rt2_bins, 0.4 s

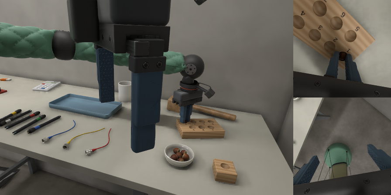R 604 -218 293, 0 0 -100, 0 -100 0, 110. L 979 109 44, 0 0 -100, -99 -10 0, 15. Camera 540 -405 387, 43 83 -36, 90 -44 4

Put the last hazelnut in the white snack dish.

0 128 128 128 128 128 128 0 117 118 153 128 128 116 228
